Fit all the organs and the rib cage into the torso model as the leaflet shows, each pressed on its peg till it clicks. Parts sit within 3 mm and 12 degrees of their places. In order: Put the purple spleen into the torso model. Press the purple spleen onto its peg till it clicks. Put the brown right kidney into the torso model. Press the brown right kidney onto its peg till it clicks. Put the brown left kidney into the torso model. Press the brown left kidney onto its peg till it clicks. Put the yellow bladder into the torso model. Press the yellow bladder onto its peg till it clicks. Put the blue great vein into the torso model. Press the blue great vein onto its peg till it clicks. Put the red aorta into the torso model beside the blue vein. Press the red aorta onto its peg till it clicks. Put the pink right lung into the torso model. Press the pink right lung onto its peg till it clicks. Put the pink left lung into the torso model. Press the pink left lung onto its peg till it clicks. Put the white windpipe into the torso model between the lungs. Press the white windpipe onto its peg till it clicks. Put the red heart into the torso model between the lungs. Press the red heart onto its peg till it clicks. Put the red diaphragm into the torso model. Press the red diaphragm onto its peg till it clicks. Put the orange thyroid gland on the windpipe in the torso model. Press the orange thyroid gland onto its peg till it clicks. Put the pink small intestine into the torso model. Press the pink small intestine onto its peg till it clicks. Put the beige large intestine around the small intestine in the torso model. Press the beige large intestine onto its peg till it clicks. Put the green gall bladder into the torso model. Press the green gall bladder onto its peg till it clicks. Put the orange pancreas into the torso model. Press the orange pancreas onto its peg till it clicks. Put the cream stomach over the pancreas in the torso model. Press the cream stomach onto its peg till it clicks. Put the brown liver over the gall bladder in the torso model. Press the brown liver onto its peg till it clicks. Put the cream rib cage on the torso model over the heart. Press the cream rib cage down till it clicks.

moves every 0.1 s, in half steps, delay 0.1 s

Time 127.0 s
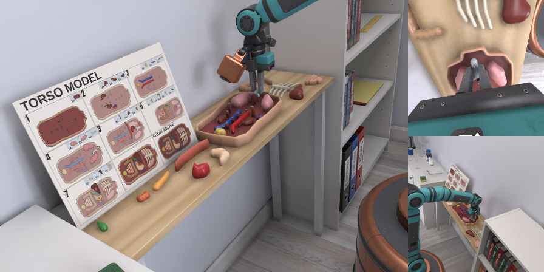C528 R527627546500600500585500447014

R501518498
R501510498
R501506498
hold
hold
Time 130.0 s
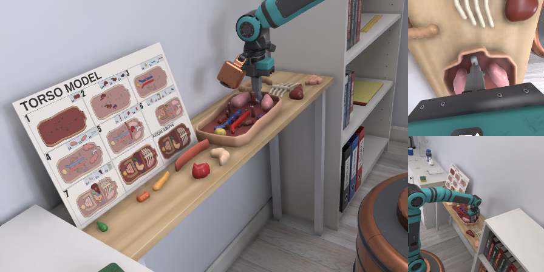C528 R526629546500600500585500447000

R501530498500500500500
hold
hold
R501516498
R501502498500500500500
R501500498
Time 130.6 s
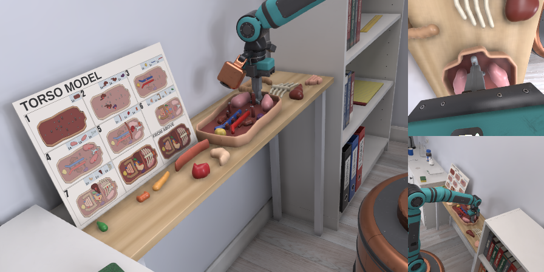C528 R526629546500600500585500447000

hold
R501500498
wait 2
R501478498
R499454494
R492416481500504503500
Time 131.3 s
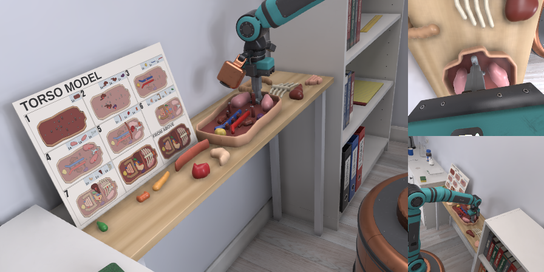C528 R526626545500600500585500447000

R483396459499508504500
R466404423498516506500
R449430393498524506510
R438464371495528506507
R433484360495530506505
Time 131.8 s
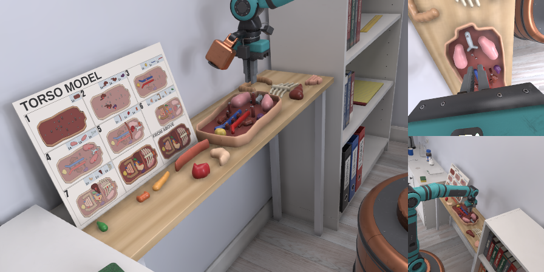C528 R519610532497600500579503438010

R433496358494530508500
R431498356495530509514
R431498356494530511500
R431500356493530510512
R431500356491530508500
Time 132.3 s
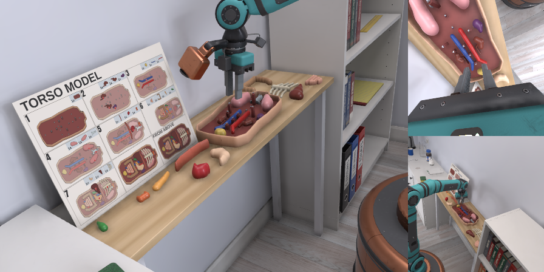C528 R504609501491600498562504422037

R433500358491530508509
R433498358491530508500
R433500358491530508500
R432508359491530508500
R434522366491528508500
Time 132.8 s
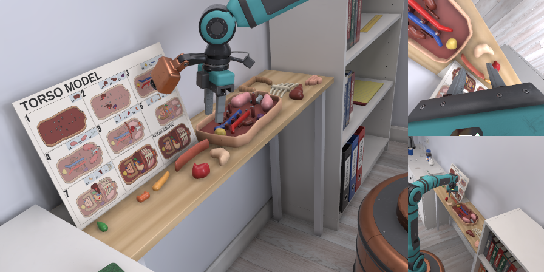C528 R488609467484599496540502408048

R445550387492524507500
R459570416494518505500
R477576452
R490562477
R498540493499502502500
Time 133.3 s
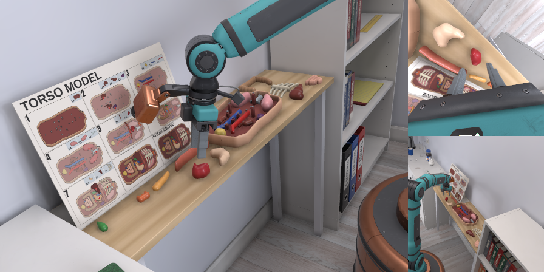C528 R479622450480598495529500404048

R501524498
R502512501
R502504501
hold
hold
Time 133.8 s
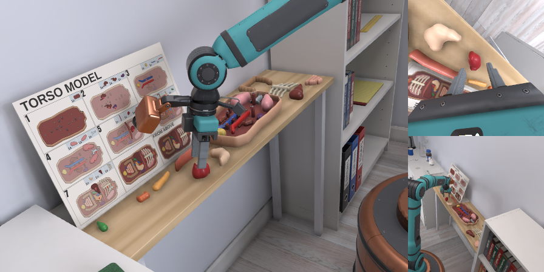C528 R479626449480598494528500404048

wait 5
R502496504
hold
hold
hold
R502514504500500500493
R504530505
R504540505
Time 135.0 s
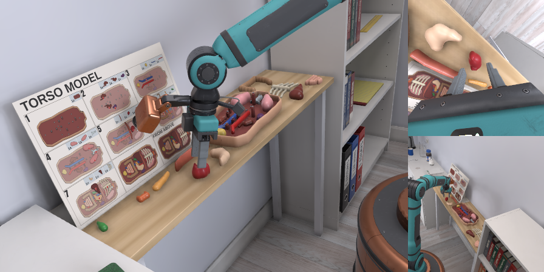C528 R479626450480598494528500404048

R503536502
R503524502
R502516501
hold
hold
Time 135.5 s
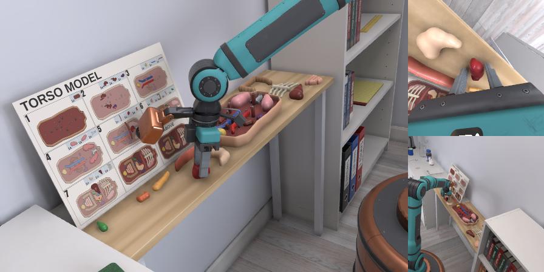C528 R479634450480598494528500404041

hold
hold
R502498501500500500497
R502498501500500500496
R502498501500500500497
hold
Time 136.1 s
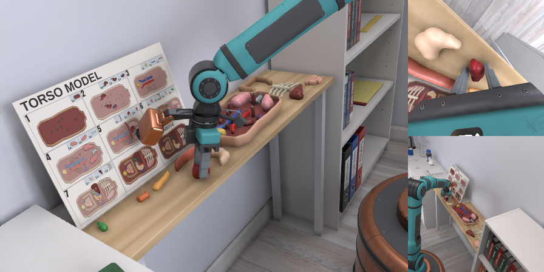C528 R479634450480598495528500404035

R502496501499500502497
hold
R502496501500500500497
hold
hold
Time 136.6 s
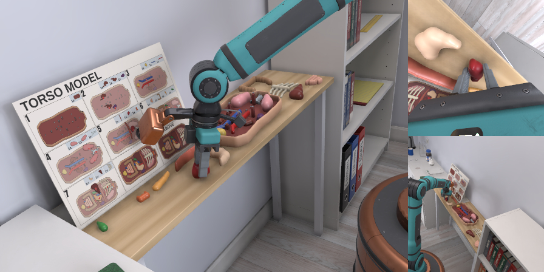C528 R479634450480598494528500404031

hold
R503484502
R505462504500502500500
R518434519498512499500
R541410544498530496500
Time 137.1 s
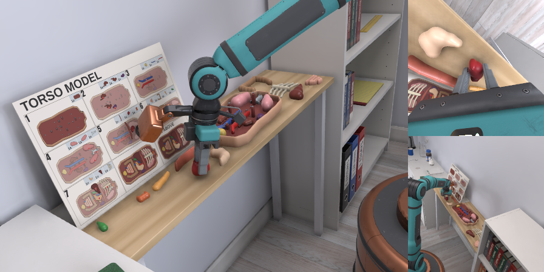C528 R479631451480598495527500404031

R570414576499550494500
R594440605498570493500
R605472623500580493500
R606490634500586493500
R598498641502588494500
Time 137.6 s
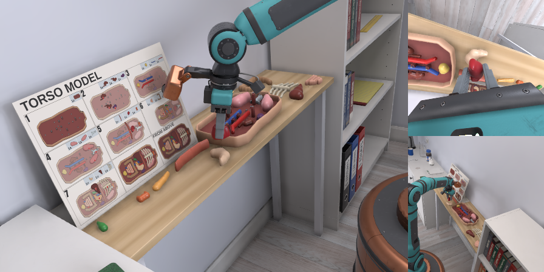C528 R498618473484599502477498403031

R589500649502588497500
R575500656504586498500
R560498662506584499500
R550500665507582500500
R543500667509580502500
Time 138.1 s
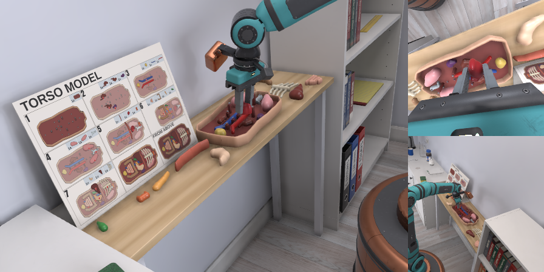C528 R513617503490599511426500432031

R536500654508572503500
R528498630508560503500
R521498594506544502500
R514498561506528502500
R507498533504514501500
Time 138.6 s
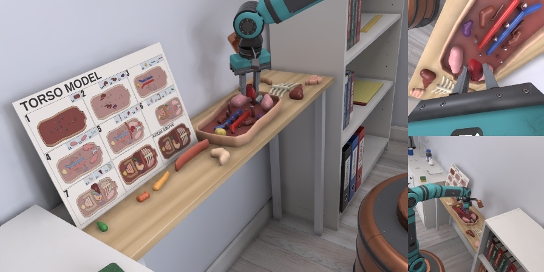C528 R519618531495598519404500473031

R505498514503506500500
R502498504
hold
hold
R501498498
hold
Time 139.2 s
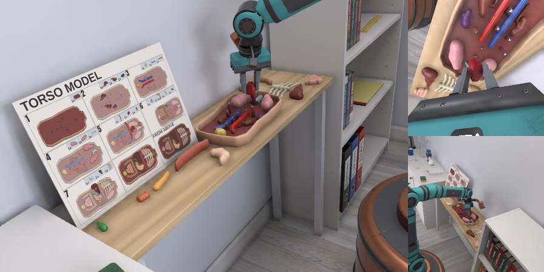C528 R520618534496598520403500478031

hold
hold
hold
R501498498
hold
R500498497
hold
R501498498
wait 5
R500510497502500501500
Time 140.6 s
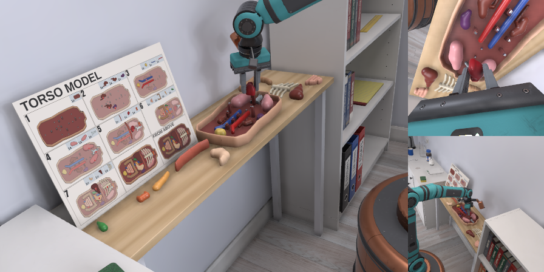C528 R520618534496598520403500478031

R500522497503502502500
R500532497
R501534498
R500532500
R503530500
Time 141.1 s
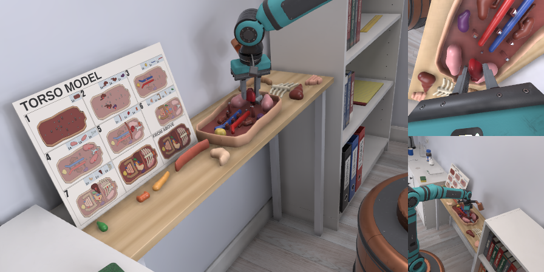C528 R519624534495597522402500479031

R503522500
R504514501
R504508501
hold
R503506500
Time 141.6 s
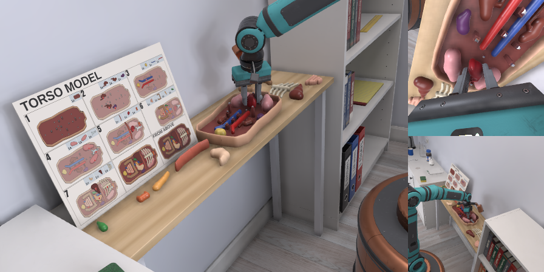C528 R520628534495597522402500479031

R500506500
R500508500
R501504498
R503502500
hold
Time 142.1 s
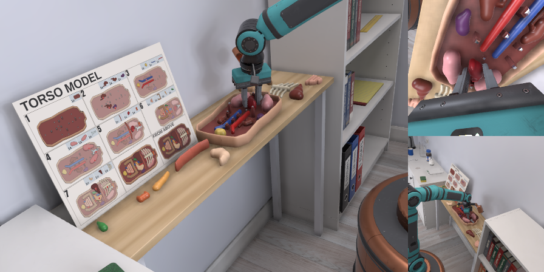C528 R520630534495597522402500479031

hold
hold
hold
R501500498500500500508
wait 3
R501490498499500502500
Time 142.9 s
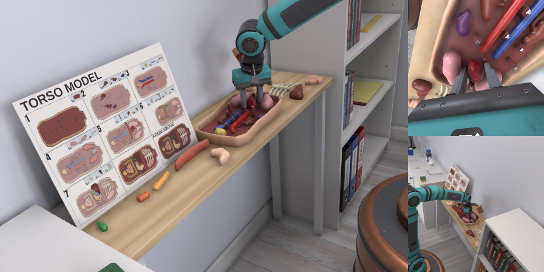C528 R520630534495598522402500479039

R501478498494502501500
R502468497486508499500
R502466494475514496500
R500470493469518494500
R500476493469518494500
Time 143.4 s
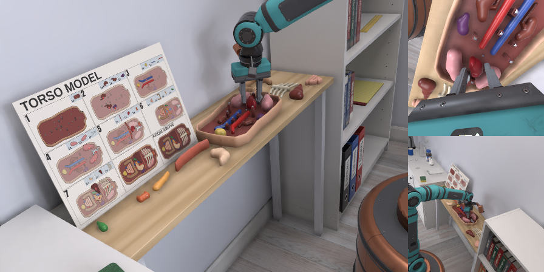C528 R520625533497599510401499485039

R499484494478514496500
hold
R501496498
hold
R501496498500500500461
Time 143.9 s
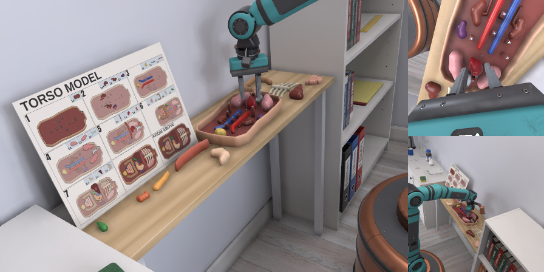C528 R520623533500600500400500492039

hold
R501498498
hold
hold
R503502500
R503506500
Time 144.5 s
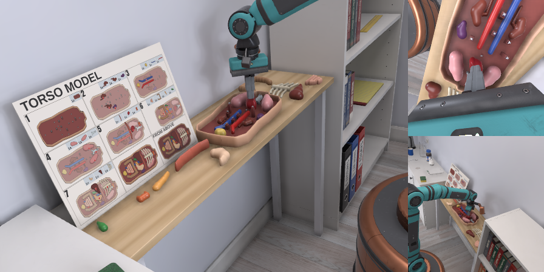C528 R520623533500600500400500492000

R503516500
R501522498
R501524498
R500530500
R500532500
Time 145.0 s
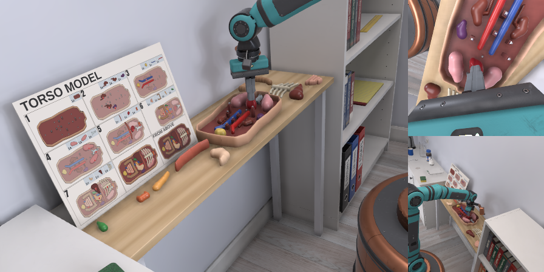C528 R520625533499600500400499492000

R500530500
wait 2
R501516498
R501502498
R501500498
hold
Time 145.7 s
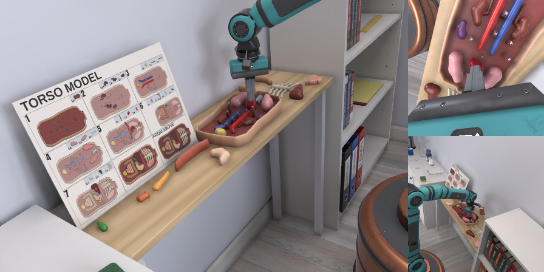C528 R520625533500600500400500492000

hold
R501478498
R498456493500502503500
R481426473502508504500
R461416445502518504500
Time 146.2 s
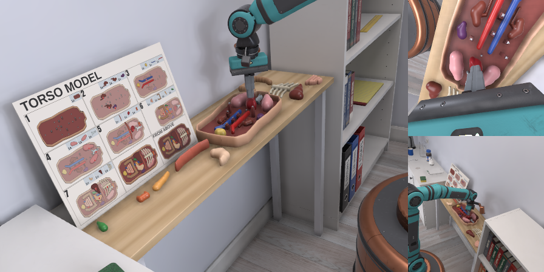C528 R519621532499600500400499492000

R435432414502526504500
R419460392500534503510
R407484381502538504507
R405494377501540506505
R405498377501540506500
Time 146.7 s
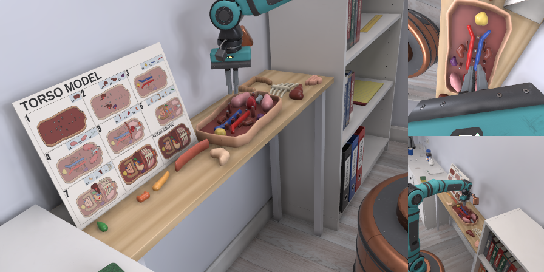C528 R501610509497600503402496518013

R407498375500538507511
R404498376500538507500
R405500377500538507504
R406510380500538507500
R409524385498536506500
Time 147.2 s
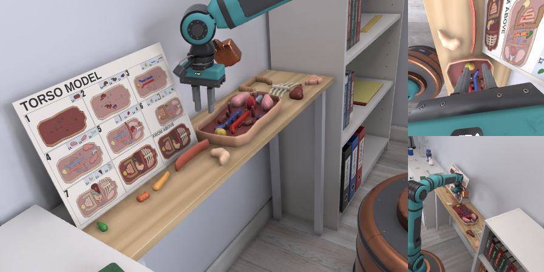C528 R483610485494600506410492543028

R425552404498530506500
R445572430498522506500
R470576460498514503500
R486562482
R496540495
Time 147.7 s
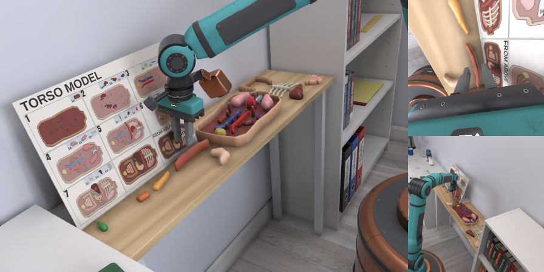C528 R469623468492599507420489560028

R500524500
R502510501
hold
hold
hold
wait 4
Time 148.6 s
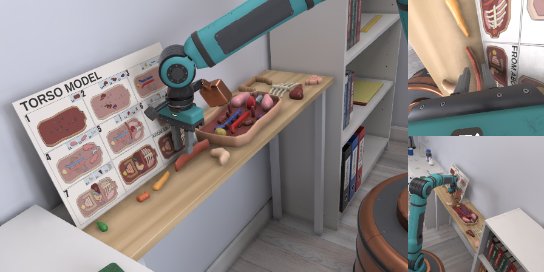C528 R469627467492599506421490560028

hold
R503498502
hold
hold
R502496501
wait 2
R503512502500500500492
R502524504
R502528504
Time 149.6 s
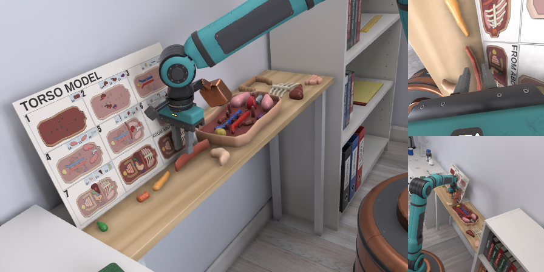C528 R469628468492599506421490560023

R500520503
hold
hold
hold
hold
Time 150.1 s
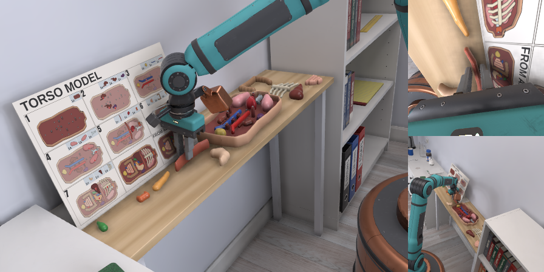C528 R469632468492599506421490560020

R504498501500500500497
R504498501500500500496
R502498501500500500497
R502496501
R502496501500500500497
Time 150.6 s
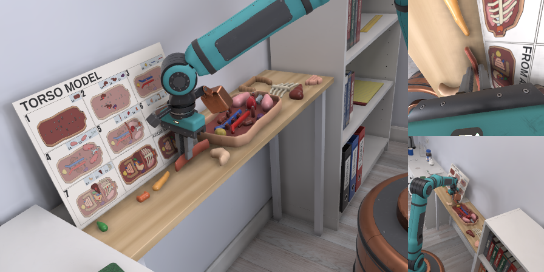C528 R469632468492599506421490560014

hold
R502498501500500500497
hold
R502486501
R504464501
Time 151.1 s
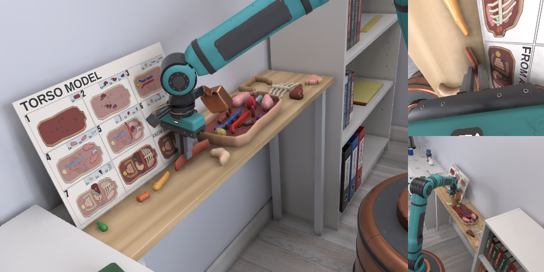C528 R469632468492599506421490560011

R519432502
R542402502
R575402504502492501500
R605432510503476500500
R612468518505454496500
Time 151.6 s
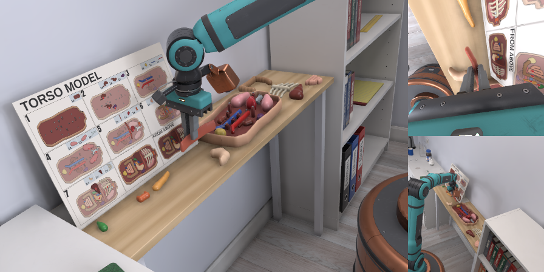C528 R477617468492599507419489558011

R593490526505434494500
R565496530506420492500
R548500532507414490500
R541498532507412490500
R537498531507410490500
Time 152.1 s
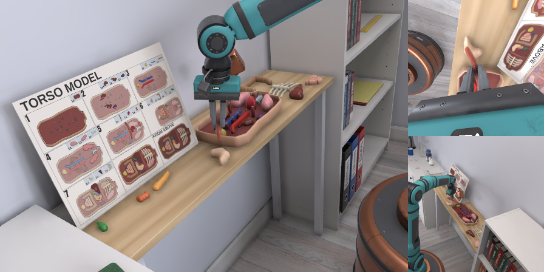C528 R495615475493600506400493501011

R534496531507410490500
R531498532506412492500
R528498532506412492500
R527496531506412492500
R527496531506412492500
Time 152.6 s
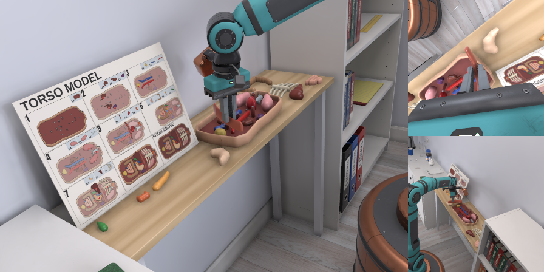C528 R501615481495600507418500443011

R527496531506412492500
R524498531505412491500
R522498530505412491500
R521498531503412490500
R523498533502412491500
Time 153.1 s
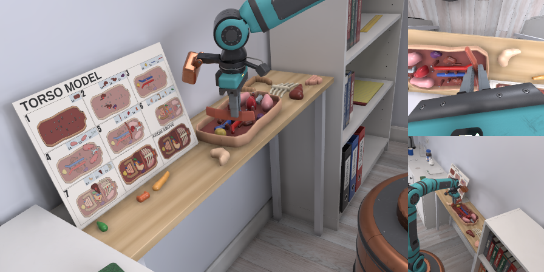C528 R506615487497600508472507404011

R521498531502412491500
R521498531502410491500
R520496533502410491500
R520496533502412491500
R519498535502412491500
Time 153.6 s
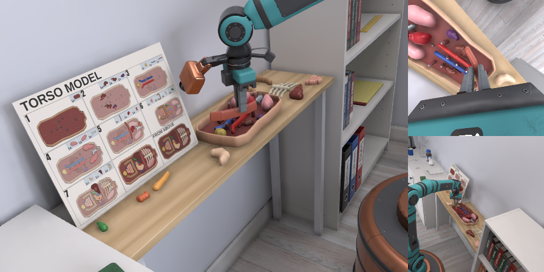C528 R510615495499600507540507409011

R519498535502412491500
R518498536500412490500
R516498535500412490500
R514498538500414490500
R512498540500414490500
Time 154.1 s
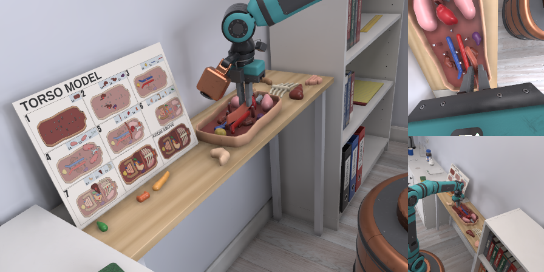C528 R514615503501600508591502460011

R511496541500414490500
R510498543500412490500
R506498545500412490500
R502498550499414489500
R496498555499416489500
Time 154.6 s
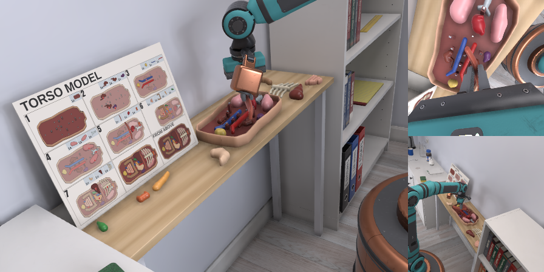C528 R516615512502600508598496519011

R490498563499416489500
R486504567497418490500
R482510569497422490500
R482522559499434492500
R487530543499450494500
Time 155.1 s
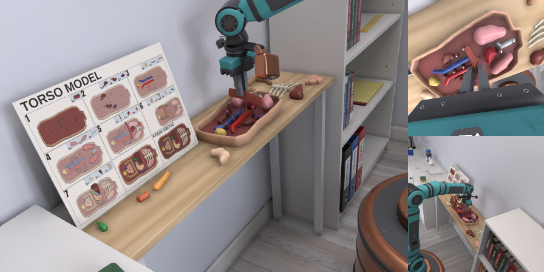C528 R513616526505600508568491573011

R493530525501468496500
R497524513
R501514506
R502508501
R503502500500500500500
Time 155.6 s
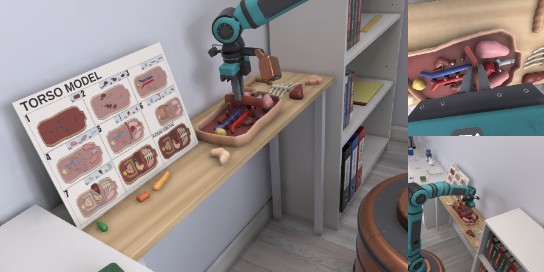C528 R511622531506599509553489584011

hold
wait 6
R501496498500498500500
R501494498500500500500
R503476492502506501500
R507456485500516503500
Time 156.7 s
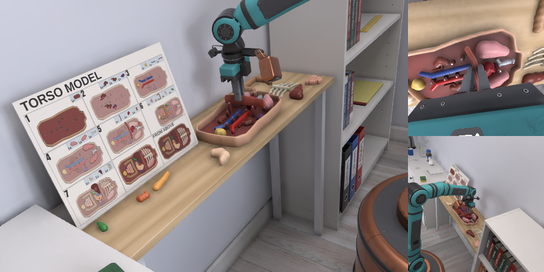C528 R511622531506599509552490584011

R512446464501538506500
R519450446502558507500
R522466431503576510500
R520482427503582510500
R517492432503584510500
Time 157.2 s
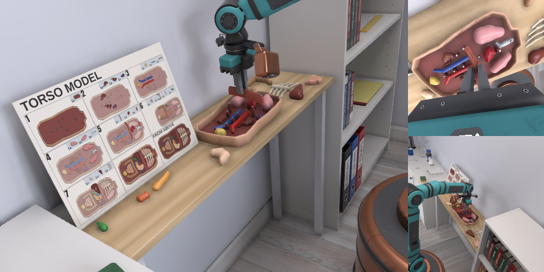C528 R514613521504600509580491559011

R509498439503584510500
R503498447501586511500
R499498452500586510500
R495498454500588510500
R493498457500588510500
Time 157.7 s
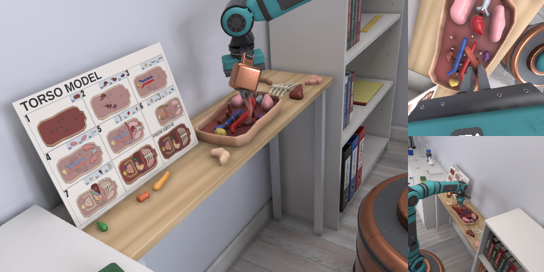C528 R515613509503600509600496504011

R492498458501588511500
R490498460500588510500
R486498462500588510500
R485498463499588512500
R484496465499588512500
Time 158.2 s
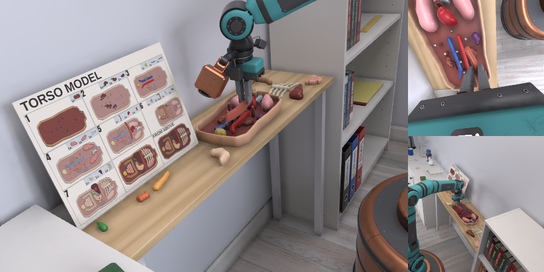C528 R512613499502600508576504435011

R486496466500588510500
R484496465500588510500
R483498467498588509500
R483498467497590510500
R483498469497590510500
